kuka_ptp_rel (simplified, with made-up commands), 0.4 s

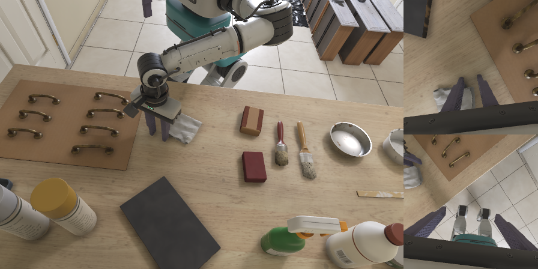R joints 136 -2 -98 70 -43 97 -107, 366 70 250, 0 0 -100, 0 -100 0, 128. L joints -55 130 43 86 114 -75 -133, 506 369 13, 0 0 -100, 39 -92 0, 34. Torso joints 229. Camera 728 748 666, -41 -37 -83, -75 65 8

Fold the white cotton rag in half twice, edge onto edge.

R: PTP_REL {A1 -0.05, A2 -0.04, A3 -0.02, A4 -0.14, A5 -0.01, A6 0.05, A7 -0.08}
L: PTP_REL {A1 -0.49, A2 0.90, A3 0.22, A4 0.09, A5 0.23, A6 0.46, A7 0.84}
